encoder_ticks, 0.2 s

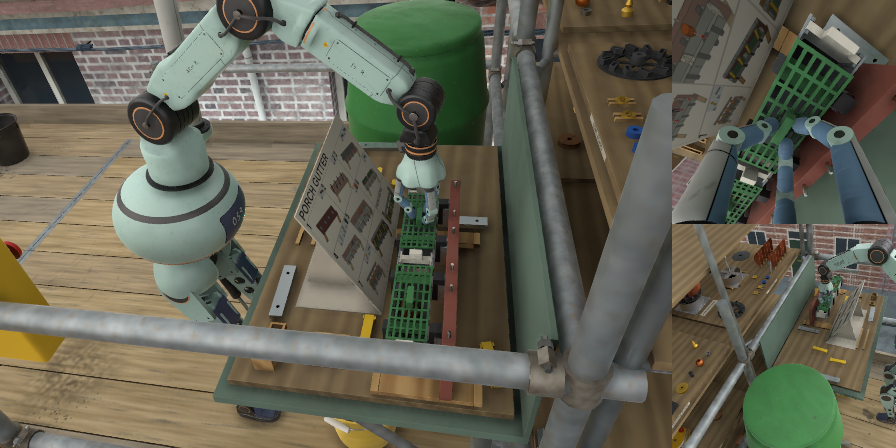R joints 11 39 80 1 55 -11, 573 -113 181, 0 0 -100, 100 -2 0, 20, tips 0 -16 148, 15 11 147, -15 11 147. Torso joints 310. Base. Camera 622 -947 879, -21 73 -65, 98 18 -11
2174,2497,2963,2059,2673,1928,20,0,-16,148,15,11,147,-15,11,147,310,0,0,2048

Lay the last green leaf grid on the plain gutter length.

2168,2479,2968,2055,2681,1928,50,0,-34,146,30,18,146,-30,18,146,310,0,0,2048
